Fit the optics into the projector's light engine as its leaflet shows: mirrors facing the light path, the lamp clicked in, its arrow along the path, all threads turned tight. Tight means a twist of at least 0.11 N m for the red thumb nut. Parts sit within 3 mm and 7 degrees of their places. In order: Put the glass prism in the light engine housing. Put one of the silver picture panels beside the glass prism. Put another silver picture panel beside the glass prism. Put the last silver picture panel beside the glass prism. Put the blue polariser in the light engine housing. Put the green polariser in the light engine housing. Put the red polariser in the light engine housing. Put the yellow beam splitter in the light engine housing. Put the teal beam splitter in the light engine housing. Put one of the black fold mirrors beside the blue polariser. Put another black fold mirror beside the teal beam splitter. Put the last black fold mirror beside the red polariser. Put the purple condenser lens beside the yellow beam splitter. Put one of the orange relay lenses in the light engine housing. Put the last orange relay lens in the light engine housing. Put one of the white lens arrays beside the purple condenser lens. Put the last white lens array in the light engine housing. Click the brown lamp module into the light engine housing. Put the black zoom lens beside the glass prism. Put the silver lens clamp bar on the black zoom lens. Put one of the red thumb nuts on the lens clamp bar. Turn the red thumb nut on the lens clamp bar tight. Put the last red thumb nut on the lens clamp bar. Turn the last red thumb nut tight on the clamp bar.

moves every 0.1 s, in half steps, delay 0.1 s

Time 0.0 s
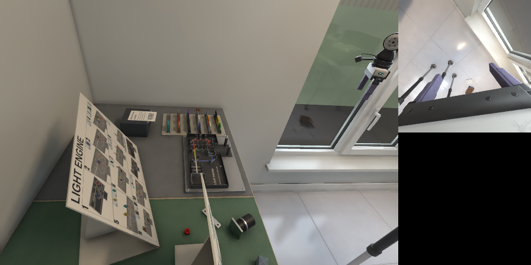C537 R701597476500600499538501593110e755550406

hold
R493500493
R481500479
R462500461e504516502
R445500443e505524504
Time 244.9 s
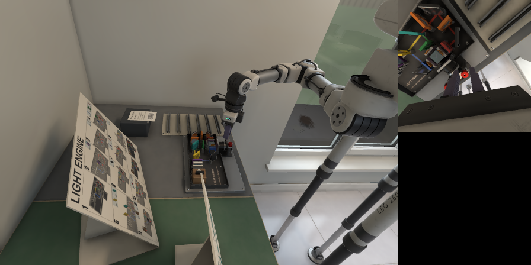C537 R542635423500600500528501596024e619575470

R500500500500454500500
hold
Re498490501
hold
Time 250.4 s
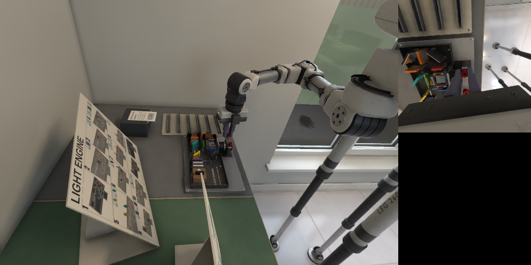C537 R542635423500600499597500523015e619576470

R497500499501520502500
hold
hold
hold
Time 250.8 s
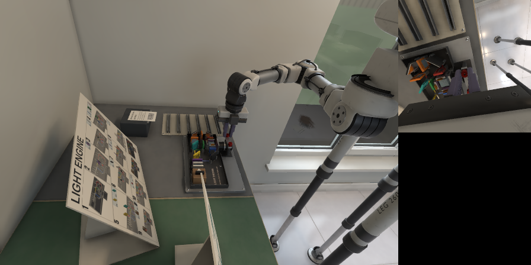C537 R542635423500600500600500508015e619575470

R497500499498498501526
hold
hold
hold
hold
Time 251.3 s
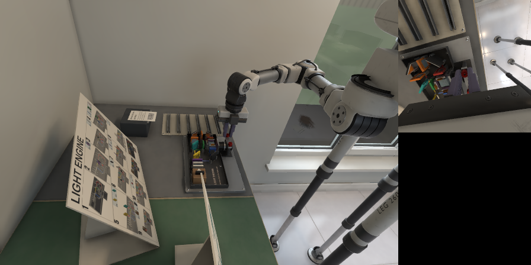C537 R542635423500600499600500508015e619576470

R500500500500500500500
hold
hold
R500488500
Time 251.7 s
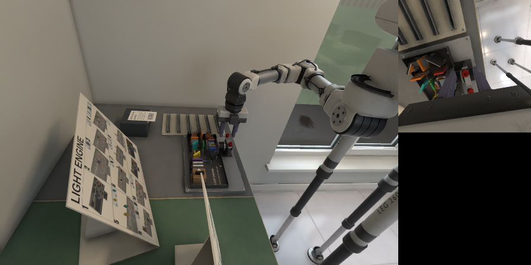C537 R542635423500600499600500508041e619576470

R500468500
R500442500
R502420499
R502416499
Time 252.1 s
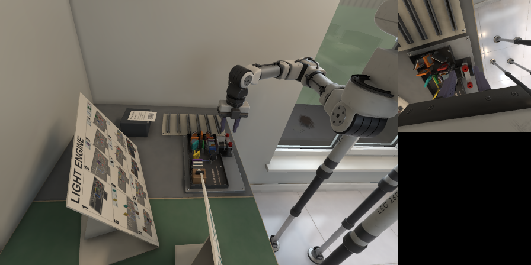C537 R542626423500600499600500508041e619573470

R500430500e499462498
R500454500e502470499
R500478500
hold
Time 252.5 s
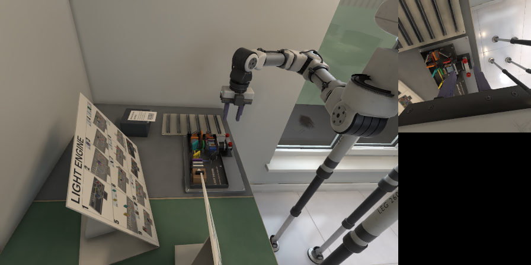C537 R542614423500600500600500509041e619566470

hold
hold
hold
hold
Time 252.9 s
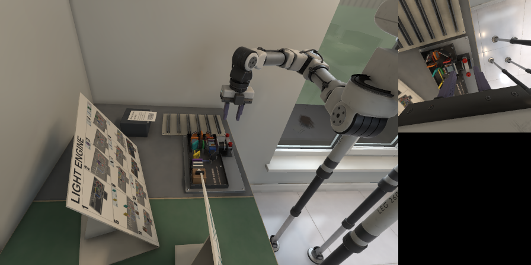C537 R542613423500600500600500509041e619565470

hold
hold
hold
hold
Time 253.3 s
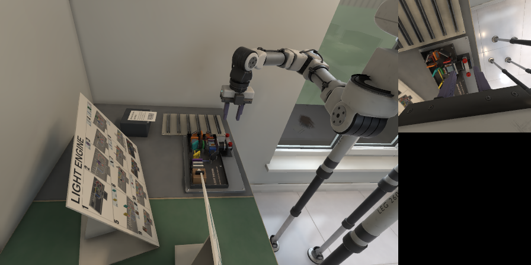C537 R542613423500600499600500508041e619565470

done
